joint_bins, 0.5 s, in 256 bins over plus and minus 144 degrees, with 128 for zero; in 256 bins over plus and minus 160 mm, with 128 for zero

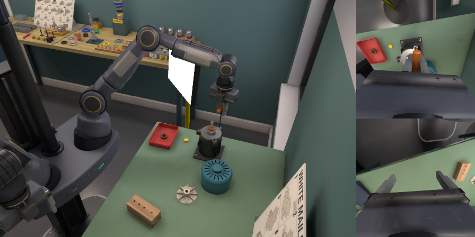R joints 2 -6 -1 117 -22 69 5, 318 -289 1081, 0 0 -100, 0 100 0, 110. L joints 31 34 13 64 -27 77 -108, 512 477 1035, -1 0 -100, 100 -3 -1, 16. Torso joints 547. Camera 841 -414 1751, -41 66 -63, 85 52 0

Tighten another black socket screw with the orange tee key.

128 128 128 128 128 128 128 255 128 128 128 127 128 129 138 0 129
